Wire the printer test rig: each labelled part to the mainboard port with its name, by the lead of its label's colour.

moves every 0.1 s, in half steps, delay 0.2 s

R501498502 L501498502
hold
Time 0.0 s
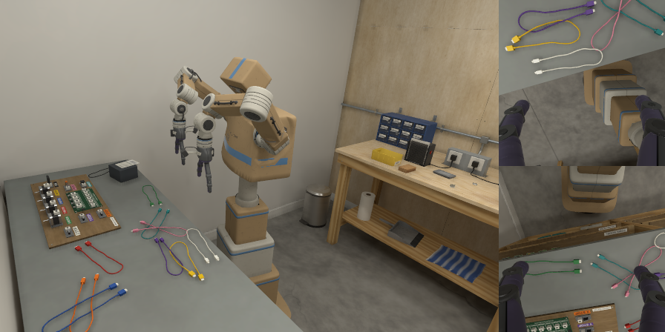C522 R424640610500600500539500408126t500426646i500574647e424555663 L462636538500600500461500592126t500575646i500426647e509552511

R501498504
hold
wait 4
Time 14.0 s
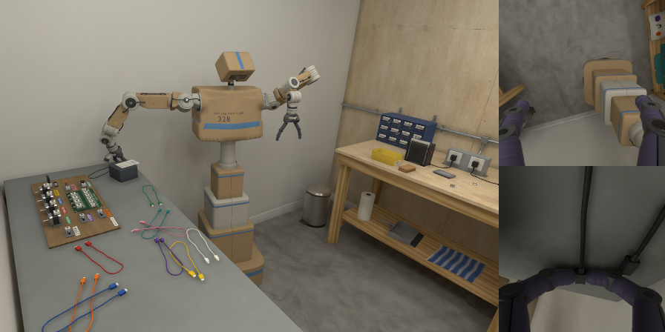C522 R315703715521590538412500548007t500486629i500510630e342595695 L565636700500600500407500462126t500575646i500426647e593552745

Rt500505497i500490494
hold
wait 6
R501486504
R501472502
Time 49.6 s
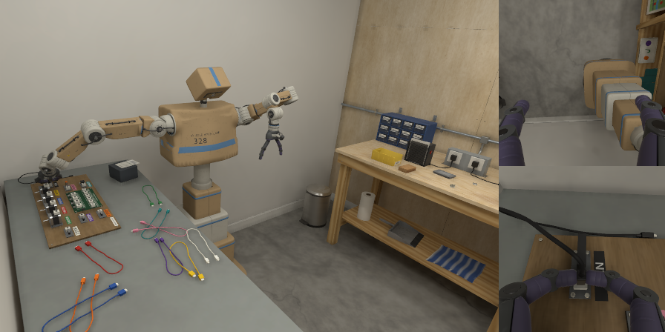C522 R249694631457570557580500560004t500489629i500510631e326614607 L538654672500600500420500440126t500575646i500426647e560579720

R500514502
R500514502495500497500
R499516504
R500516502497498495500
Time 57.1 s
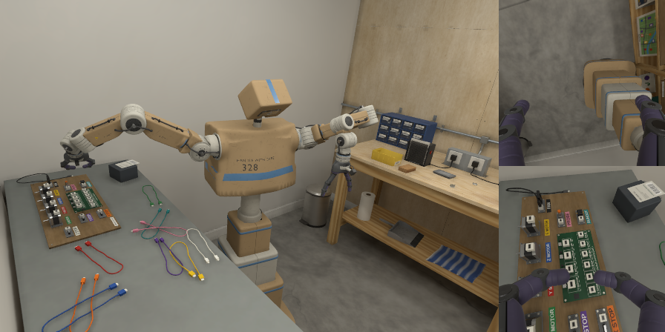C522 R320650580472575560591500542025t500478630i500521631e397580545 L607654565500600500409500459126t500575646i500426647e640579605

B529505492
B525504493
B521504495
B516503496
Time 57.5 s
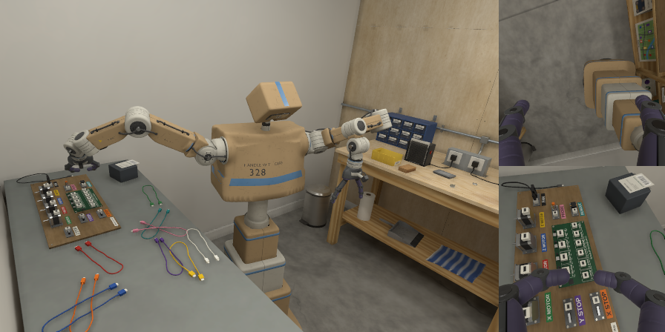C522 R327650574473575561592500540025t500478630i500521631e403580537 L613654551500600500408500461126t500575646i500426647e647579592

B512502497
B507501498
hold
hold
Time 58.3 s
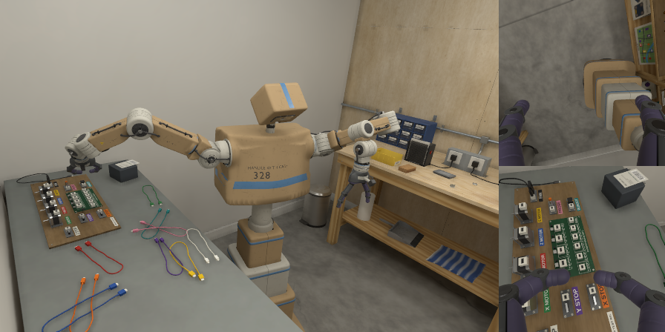C522 R330650571474575561592500539025t500478630i500521631e406580534 L616654545500600500408500462126t500575646i500426647e650579586

R514508485490512506500
R523518466483526512500
R531526450475538518500
R538534437468548523500
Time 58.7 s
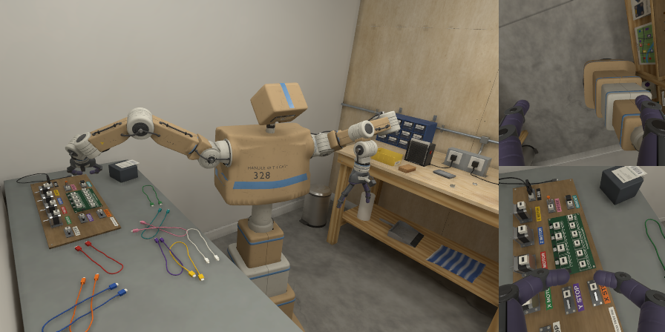C522 R332651568475577559594505533025t500478630i500521631e406579534 L616654545500600500408500462126t500575646i500426647e650579586

R540536432465556526500
R535536433467560527500
R533536432467564527500
R530534435467566527500
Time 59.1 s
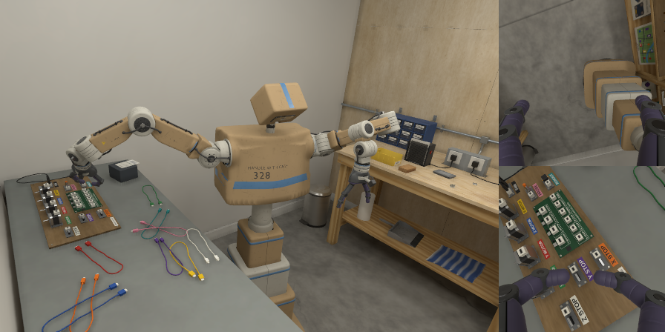C522 R340659554481585549597525494025t500478630i500521631e405579537 L617654545500600500408500462126t500575646i500426647e650579586

R526534436469568527500
R520530443471566526500
R518528445471568526500
R516528450473568526500
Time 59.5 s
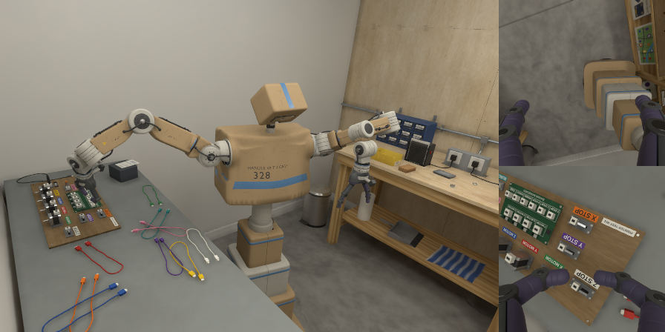C522 R346667539483591537575536445025t500478630i500521631e402581540 L616654545500600500408500462126t500575646i500426647e650579586

R513528454473570526500
R513530456473572526500
R513532458473572526500
R512532462475570525500
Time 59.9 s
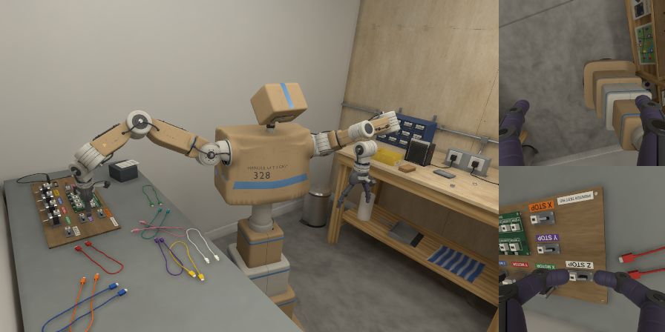C522 R349673528482594527531532410025t500478630i500521631e399586544 L616654545500600500408500462126t500575646i500426647e650579586

R509534463473572526500
R510536467473572524500
R512538470472570522500
R510540476475560518500
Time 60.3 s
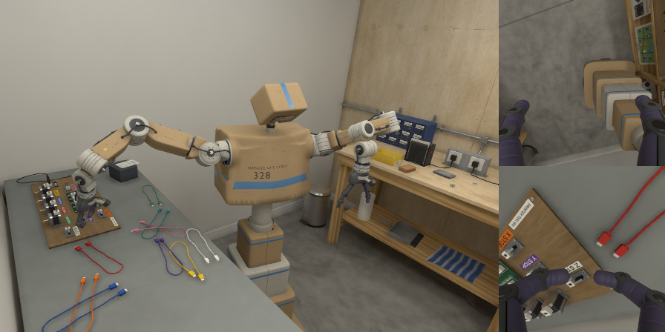C522 R350681520476595520478515404025t500478630i500521631e396593545 L616654545500600500408500462126t500575646i500426647e650579586

R509542482480548516500
R506534491487528509500
R505526497495514505500
R501512502
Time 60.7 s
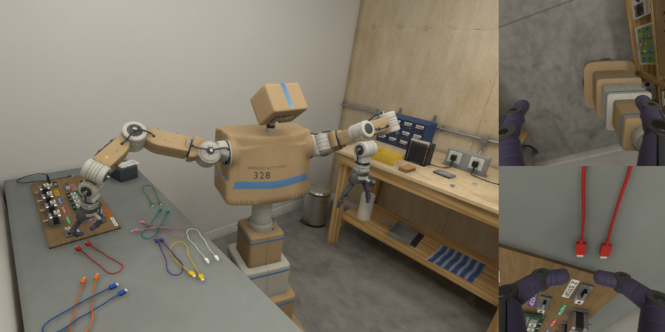C522 R352690514472595515441496419025t500478630i500521631e394599545 L616654545500600500408500462126t500575646i500426647e650579586

hold
hold
hold
R500508506499496504500
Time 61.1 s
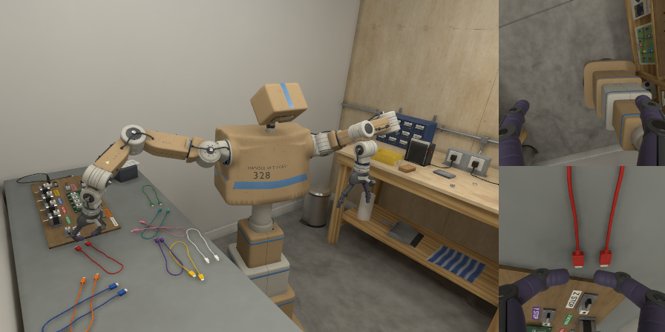C522 R352693514471594516439494421025t500478630i500521631e394600544 L616654545500600500408500462126t500575646i500426647e650579586

R500520510498492508500
R501526513497492512500
R501524513497492512500
R500522508
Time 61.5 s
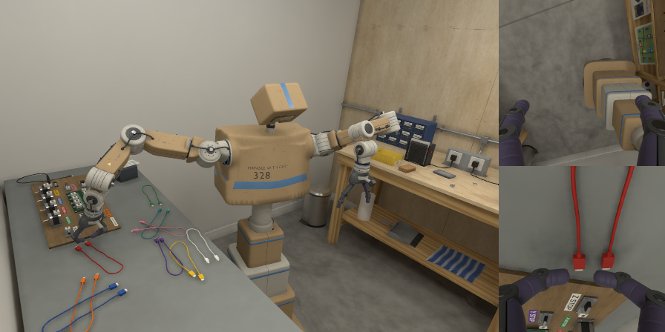C522 R352697515466593513442491419025t500478630i500521631e394600546 L616654545500600500408500462126t500575646i500426647e650579586

R499518504
R501512502
R501504502
R502500507502500499500
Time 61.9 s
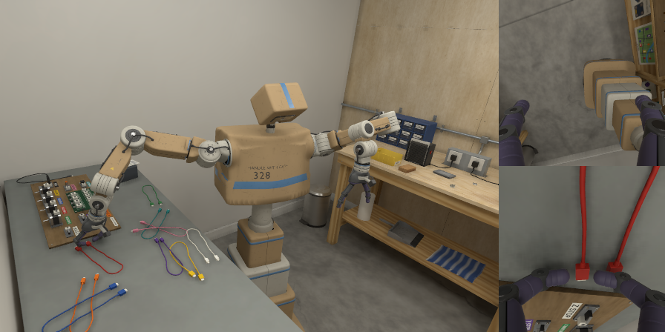C522 R352701516463592512444488418025t500478630i500521631e393601545 L616654545500600500408500462126t500575646i500426647e650579586

R506498510505500497500
R508498510505500495500
R508498510505500495500
R507498512507500496500
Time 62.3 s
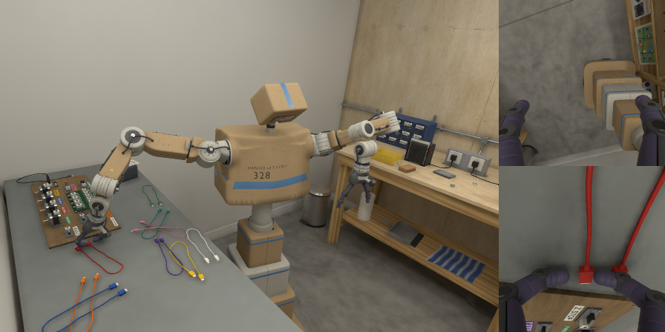C522 R353702517465592515444492417025t500478630i500521631e394601545 L616654545500600500408500462126t500575646i500426647e650579586

R507498512507500496500
R508498510507502496500
R506496510507502496500
R504496507
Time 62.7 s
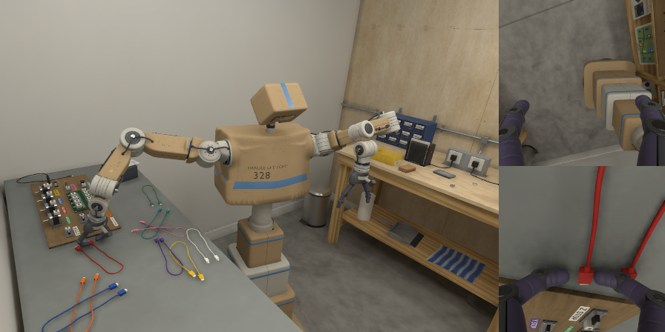C522 R354702519468593519444498417025t500478630i500521631e394602543 L616654545500600500408500462126t500575646i500426647e650579586

hold
hold
hold
Rt500506500i500495500
hold
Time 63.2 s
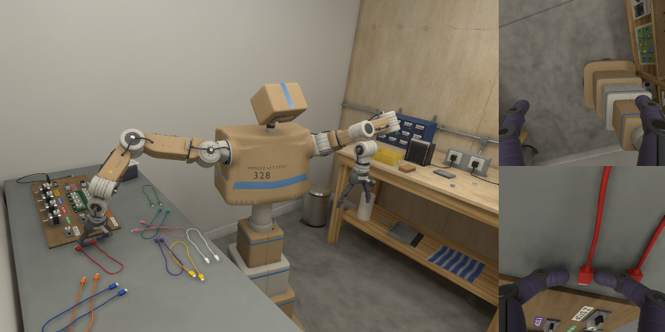C522 R354702520469593521443500418025t500478630i500521631e394603542 L616654545500600500408500462126t500575646i500426647e650579586

Rt500505500i500495500
Rt500503500i500495500
Rt500502500i500495500
Rt500498500i500499499
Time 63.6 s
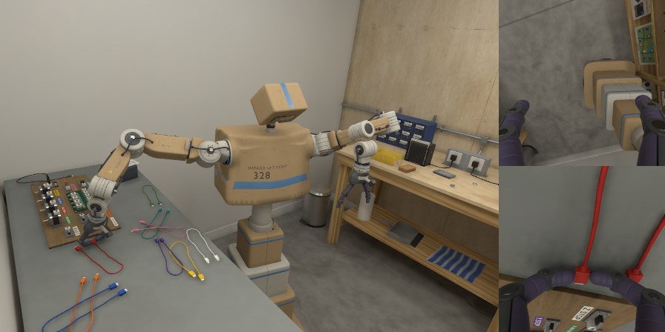C522 R354702519469593521443500418014t500484630i500515631e394603542 L616654545500600500408500462126t500575646i500426647e650579586

Rt500504497i500490494
Rt500511492i500481487
Rt500516489i500477483
Rt500515490i500478485
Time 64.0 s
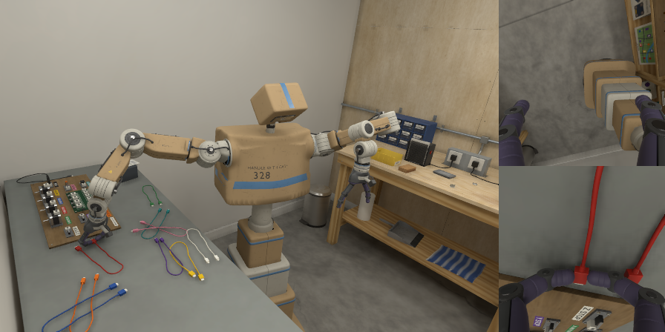C522 R354702519469593521443500418011t500485629i500512630e394603542 L616654545500600500408500462126t500575646i500426647e650579586

Rt500516490i500477484
hold
hold
R506498510i500476484
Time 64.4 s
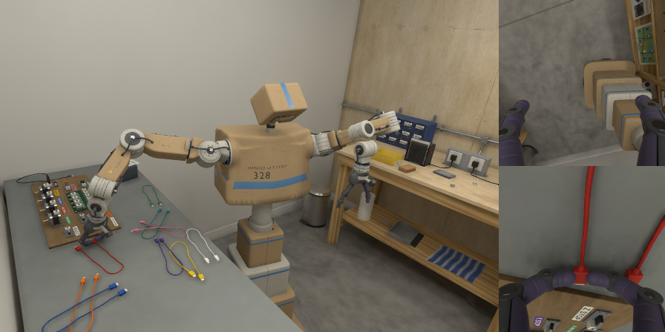C522 R354702519469593521443500418010t500486629i500512630e394603542 L616654545500600500408500462126t500575646i500426647e650579586

R512498517
R515498522
R515498522
R511498515
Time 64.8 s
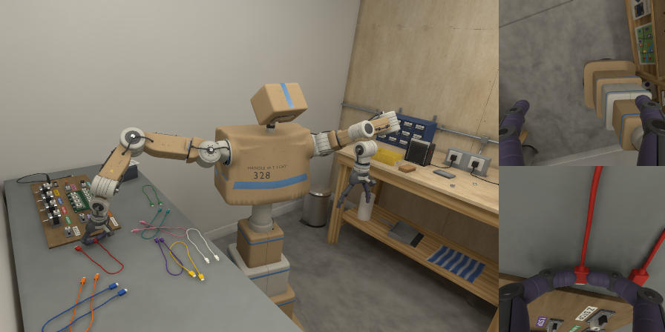C522 R356702522469593521443500418010t500486629i500512630e394601544 L617654545500600500408500462126t500575646i500426647e650579586

R504498507
hold
hold
Rt500508495i500487493
Rt500500499i500499500
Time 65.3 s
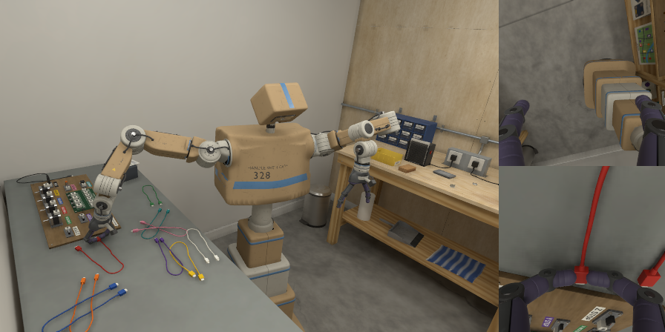C522 R357702523469593521443500418010t500486629i500512630e394600546 L616654545500600500408500462126t500575646i500426647e650579586

Rt500498500i500502500
Rt500496500i500504500
Rt500493501i500507500
Ri500508500
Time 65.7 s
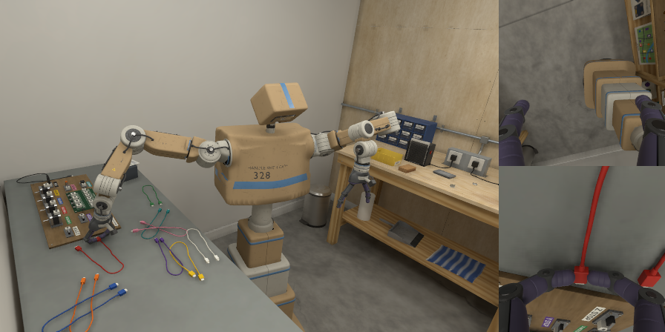C522 R357702524469593521443500418014t500483629i500514630e394600545 L616654545500600500408500462126t500575646i500426647e650579586

Rt500497500i500505500
Ri500502500
Rt500501500
hold
